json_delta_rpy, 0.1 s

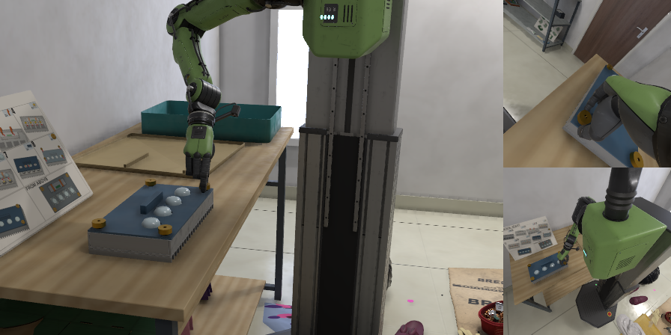R 226 -278 67, 1 0 -100, 95 30 1, 18, tips 14 25 124, 17 70 126, 7 44 70, -10 42 62. Base. Camera 1295 256 461, -89 -35 -28, -36 93 2

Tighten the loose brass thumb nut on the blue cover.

{"arm": {"grip": 0.09, "thumb": {"thumb_x": -3.8, "thumb_y": 3.4, "thumb_z": 0.1}, "index": {"index_x": 4.2, "index_y": -2.7, "index_z": 0.1}}}
